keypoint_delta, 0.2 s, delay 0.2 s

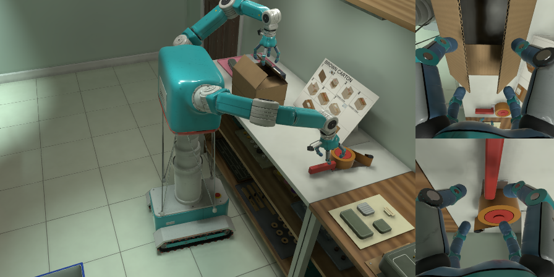R 550 1008 1192, 33 94 12, 36 -24 90, 66, tips 0 -39 123, 40 0 123, 0 40 124, -40 0 123. L 313 811 1704, 0 100 0, 37 0 93, 90, tips 0 51 123, 52 0 124, 0 -52 123, -51 0 124. Base. Camera 1112, 1 61 79, 100 -2 0

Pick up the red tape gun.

R500540507502499503500502495t500500500i500500500m500500500r499500500 L500500500498500496502500504t500500500i500500500m500500500r500500500 B500500500
